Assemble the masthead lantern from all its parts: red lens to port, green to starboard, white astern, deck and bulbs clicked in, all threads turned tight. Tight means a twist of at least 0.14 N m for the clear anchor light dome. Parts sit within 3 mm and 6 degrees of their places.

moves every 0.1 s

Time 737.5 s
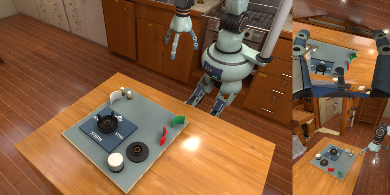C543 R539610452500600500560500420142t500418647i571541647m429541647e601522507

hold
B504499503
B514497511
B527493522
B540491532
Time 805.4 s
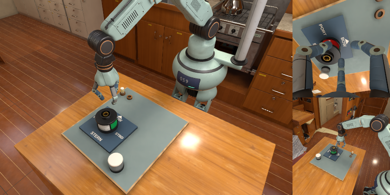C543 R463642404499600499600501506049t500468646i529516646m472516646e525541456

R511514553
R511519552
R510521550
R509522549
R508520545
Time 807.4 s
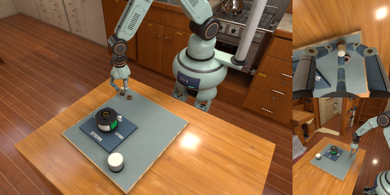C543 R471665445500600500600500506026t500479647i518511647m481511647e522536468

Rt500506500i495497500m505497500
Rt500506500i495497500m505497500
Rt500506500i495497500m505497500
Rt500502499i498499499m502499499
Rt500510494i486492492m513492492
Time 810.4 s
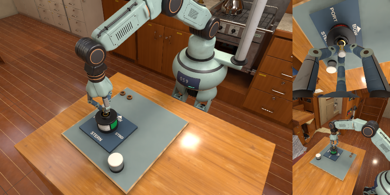C543 R460640387502600502600498506012t500487646i512508646m487507646e520556444

R500506501
R500506501
R500505500
R500505500
R500505500
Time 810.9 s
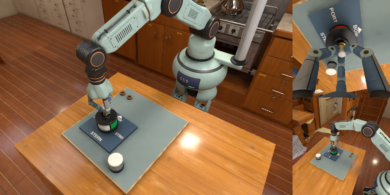C543 R460643388502600501600498506012t500487646i512508646m487507646e519557444

R500504500
R500503500
R500501500
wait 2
R500504500
R500508500
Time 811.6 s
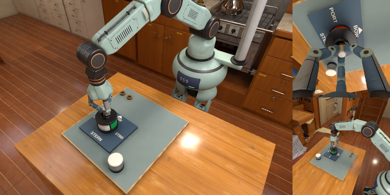C543 R459644388502600501600498506012t500487646i512508646m487507646e519557444

R500511500
R500514500
R500516500
R500517500
R500517500
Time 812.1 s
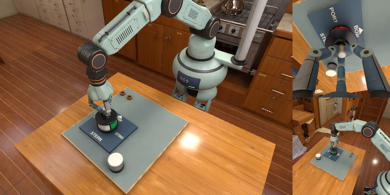C543 R459645388501600500600499506012t500488645i512508645m487507645e519558444

hold
R500511500
R500506500
R500502500
R500499500
R500498500
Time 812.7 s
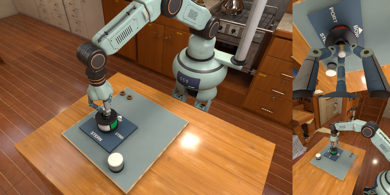C543 R460645388502600501600498506012t500487645i512508646m487507646e519558444

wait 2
R500499500t500513493i483490490m517490490
R500497500t500500499i499500500m501500500
R501485499t500498500i502501500m498501500
R502472494499499500500t500496500i503502500m497502500
R507473478497499502500t500490500i508504499m491505499
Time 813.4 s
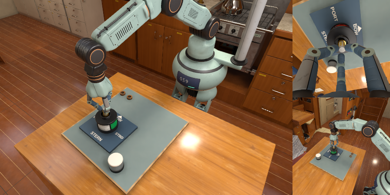C543 R460638386502600500600498506017t500485646i515509647m485508646e520556444

R513486462496499503500t500477501i519510500m481511501
R516497453495498504500t500473501i523513500m477513501
R516503452495498504500t500479500
R516510454494498504500
R515519456494498504500
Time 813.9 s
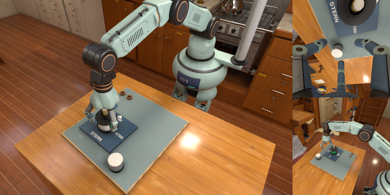C543 R467635365496600493599505509070t500456647i537522647m463521647e525562435

R514526458494498504500i502501500
R513531462494498504500
R511530468495499503500
R509524474497499502500
R505514485
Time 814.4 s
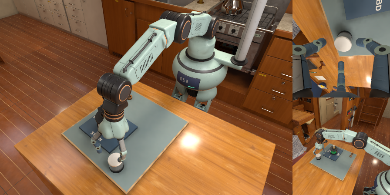C543 R473649345490598484599512511075t500454646i539523647m461522647e528577426

R501505495499500501500
hold
R500500500
hold
hold
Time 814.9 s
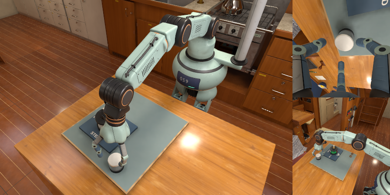C543 R474652342489598483598514511075t500454646i540523647m461522647e528578425

R500509501t500505500i496497500m505498500
R500517501
R500522501t500505500i496497500m505497500
R500522500t500505500i496498500m505497499
R500520500t500505500i495498500m505497499
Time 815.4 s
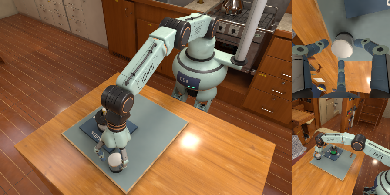C543 R474660342489598483598513511064t500460646i535520647m466520647e528581424

R500517500t500505500i495498500m505497500
R500511500t500505500i495497500m504498500
Rt500505500i496497500m504498500
Rt500505500i496497500m504497500
Rt500500501i499499500m500499500
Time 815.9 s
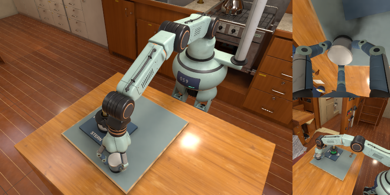C543 R474665342489598483598514511051t500467647i530517647m471517647e527583424

Rt500506498i491495497m508495497
Rt500512496i484491494m516491494
Rt500518494i479488491m521488491
Rt500516494
R500498501
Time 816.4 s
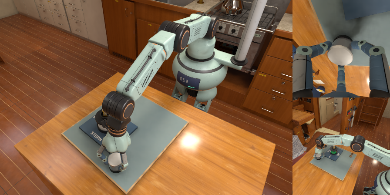C543 R474665342489598483598514511048t500468646i528517646m473516646e527583424

R500486501
R499473504500499500500
R496464513500498500500
R493460522500498500500
R491458528501497500500
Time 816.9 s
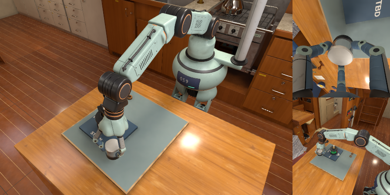C543 R472651347489598482598514513048t500468646i528517646m473516646e528570428

R490460531501497499500
R490461532501497499500
R489462533501496500500
R488470538501496500500
R486479543501497500500
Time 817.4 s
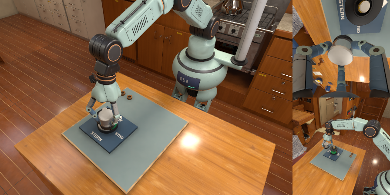C543 R466630368490598482597513520048t500468646i528517646m473516646e528551441

R485489546501497500500
R485499546501497500500
R488513537501497500500
R492523526
R496525513500499499500
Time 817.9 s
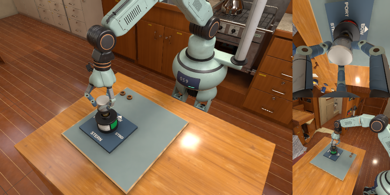C543 R460633387491598483596513525048t500468646i528517646m473516646e527542452

R499521504
R500512500
hold
hold
R500503500501500500500
R500506500
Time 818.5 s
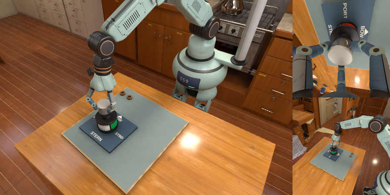C543 R460639388492598483596513525048t500468646i528517646m473516646e525544451

R500506499
R500505500i480487492m520489492
R500505500
R500504500
R500504500
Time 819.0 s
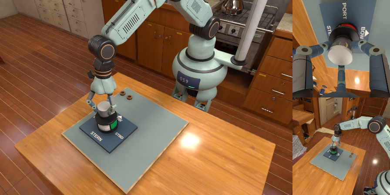C543 R460642388492598483596512525048t500468646i529517646m473516646e524545451

R500503500
R500502500
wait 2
Rt500508498i489494497m510494497
Rt500501500i499500500m501500500
Rt500498500i502501500m498501500
Rt500496500i503502500m497502500
Rt500493500i506503500m493504500
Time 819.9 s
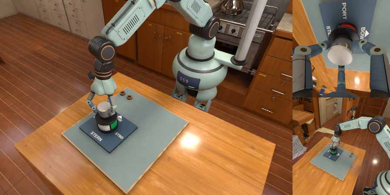C543 R460643388492598483596512525054t500465646i531518647m471518646e524546450

Rt500493500i506504500m493504500
Ri504502500m495502500
Rt500498500i501501500
R500499500503496499500
R499499500508490497500
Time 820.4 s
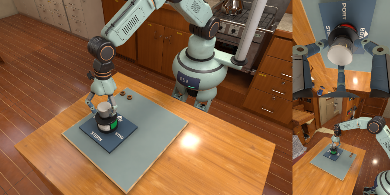C543 R460643388492599485595512528066t500459646i536521647m465520646e524546450

R499499499511485496500
R499499498512484496500
R500499499509488497500
R500500500504494498500
R500500500
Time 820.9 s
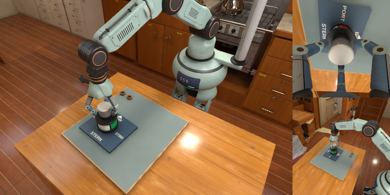C543 R460643388500600500587500549066t500459646i535521647m465520646e520555445

hold
hold
R500500499t500505500i496497500m504498500
R500499499
R499499499i496497500m504498500
Rt500505500i495498500m504498500
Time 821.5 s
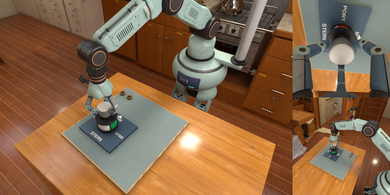C543 R460642387500600500587500549057t500464646i532518647m468518646e520555445

Ri495498500m504498500
Rt500504500i495498500m504498500
Rt500504500i500500499m499500500
Rt500504500m499500500
R500501500t500503499i494496498m505497498
R501502500500502500500t500509497i485491496m514492496
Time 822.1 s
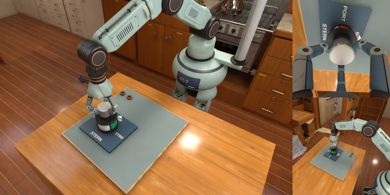C543 R460642387500600500587500549051t500469647i530517646m470517646e520556445

R501502500500513500500t500515495i478487492m521488492
R500501500500525500500t500516494i478488491m521488492
R500501500500539500500m520489492
R500501500500550500500i478490491
R500501499500554500500
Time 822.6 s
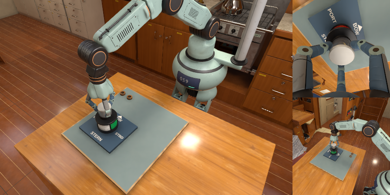C543 R460643387500600500599500485047t500469646i529515646m472516646e520555445

R500501499500554500500
R500501499500555500500
R500501499500556500500
R500501499500555500500
R500501499500555500500
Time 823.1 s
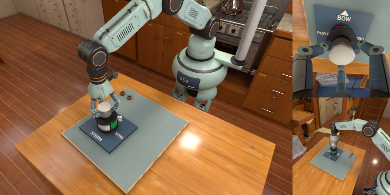C543 R460643388500600500538500408047t500469646i529515646m472516646e520555445

R500501499500555500500
R500501499500555500500
R500501498500555500500
R500501498500555500500
R499501499500555500500
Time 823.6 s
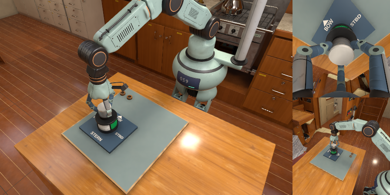C543 R460643388500600500450500414047t500469646i528515646m472515646e520556444

R499501499500555501500
R499501499500555501500
R499501499500555500500i478491492m520490492
R499501499500555500500
R499501499500556500500
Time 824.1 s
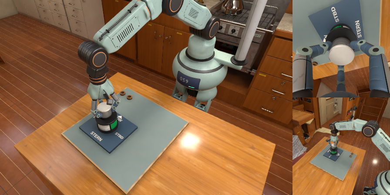C543 R460643387500600500400500509047t500469646i528515646m471515646e520556444

R499501499500555501500
R499501500500555501500
R499501500500555500500
R499501500500556500500
R499501500500555500500
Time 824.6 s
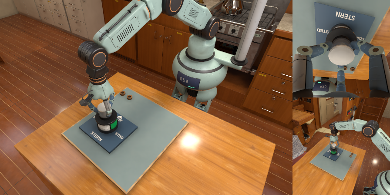C543 R460643387500600500447500585047t500469646i528515646m471515646e520556444

R499501500500555501500
R499501500500555501500
R500501500500553500500
R500501500500544500500
R500501500500533500500
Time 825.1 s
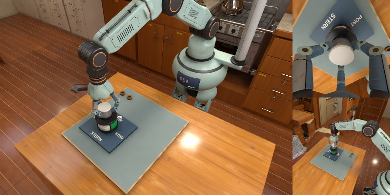C543 R460643387500600500540500592047t500469646i528516646m471516646e520556444

R500501500500519500500m521491492
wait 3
Rt500508498i489495497m511495497
Rt500499500i499500500m501500500
Rt500498500i502501500m498501500
Rt500496500i503502500m497502500
Rt500494500i504503500m496503500
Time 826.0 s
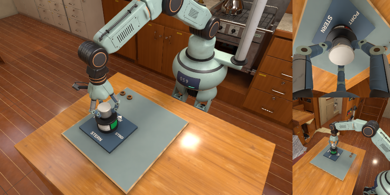C543 R460643387500600500555500584053t500467646i530517646m470517646e520556444

R500500500t500494500i504503500m496503500
Rm498501500
Ri501501500
R500500500500494500500
R500500500500482500500
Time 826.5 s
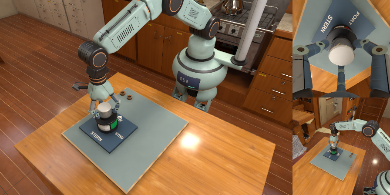C543 R460644387500600500552500586062t500461646i534519646m466519646e520556444

R500500500500468500500
R500500500500457500500
R500500500500450500500
R500500500500448500500
R500500500500448500500
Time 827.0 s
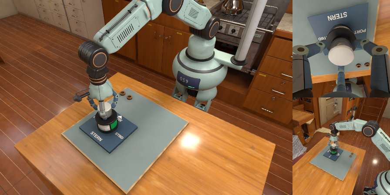C543 R460644387500600500475500597062t500461646i534520646m466519646e520556444

R500500500500448500500
R500500500500447499500
R500500500500447499500
R500500500500448500500
R500500500500448500500
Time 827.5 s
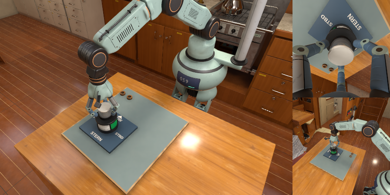C543 R460644387500600500406500534062t500461646i534520646m466519646e520556444

R500500500500447500500
R500500500500448500500
R500500500500448500500
R500500500500447500500
R500500500500448500500
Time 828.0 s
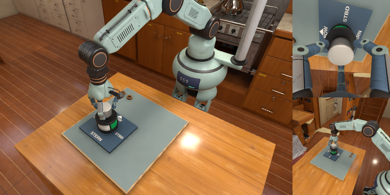C543 R460644387500600500420500440062t500461646i534520646m466519646e520556444

R500500500500448500500
R500500500501448500500
R500500500501448500500
R500500500500447500500
R500500500500447499500
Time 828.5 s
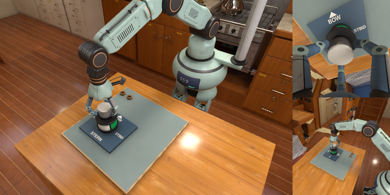C543 R460644387500600500506500400062t500461646i534520646m466519646e520556444

R500500500500454500500
R500500500500462500500
R500500500500475500500
R500500500500489500500
hold
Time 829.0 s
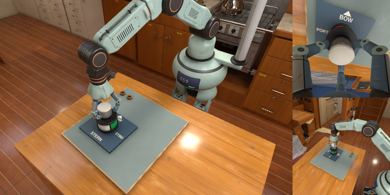C543 R460644387500600500560500420062t500461646i534520646m466519646e520556444

R500500500
hold
Rt500504500i496498500m504498500
hold
Rt500504500i496498500
Rt500504500i496498500m504498500
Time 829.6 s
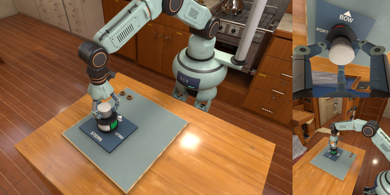C543 R460644387500600500560500420054t500465646i530518646m470517646e520556444

Rt500504500i496498500
Rt500504500i499499500m504498500
Rt500501500i499499500m501500500
Rt500504499i493495498m506496498
Rt500509497i487492495m512493496
Rt500512496i484490494m515491494
Rm514492495
hold
R500500500500503500500i485492495
R500502500500508500500
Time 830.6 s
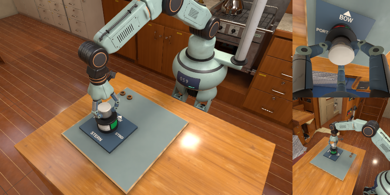C543 R460644387500600500558500419048t500467646i528516646m473516646e520556444

R500502500500515500500
R500502500500522500500
R500502500500532500500
R500502500500543500500
R500502500500549500500
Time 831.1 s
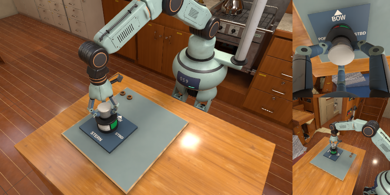C543 R460644387500600500512500401048t500467646i528516646m473516646e520556444

R500502500500551500500
R500502500500552500500
R500502500500552500500
R500502499500552500500
R500502499500552500500
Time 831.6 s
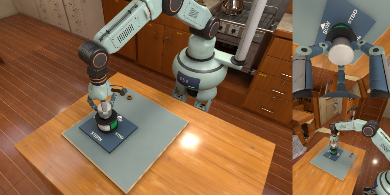C543 R460644387500600500426500433048t500467646i528516646m473516646e520556444

R500502499500552500500
R500501499500551500500
R500501499499552500500
R500501499499552500500
R500501499500552500500
